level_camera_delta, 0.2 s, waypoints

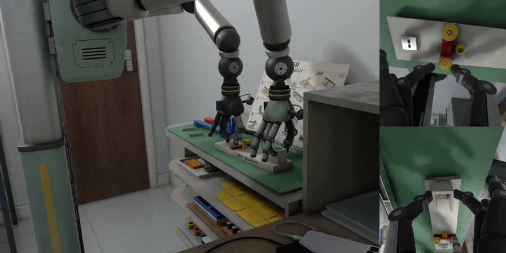R 236 353 1039, 0 100 0, -85 -1 -53, 30, tips 0 -24 144, 23 78 145, 0 23 146, -23 78 145. L 113 360 1188, -2 100 -2, 51 0 -86, 26, tips 0 23 144, 23 -94 136, 0 -21 146, -23 -91 139. Base. Camera 1203, -2 25 97, 100 6 0

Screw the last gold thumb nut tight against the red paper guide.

R500500500500500500485t500513496i500500500m500481493r500500500 L499505500500478500503t500501501i500493494m500499500r500490491 B500500500
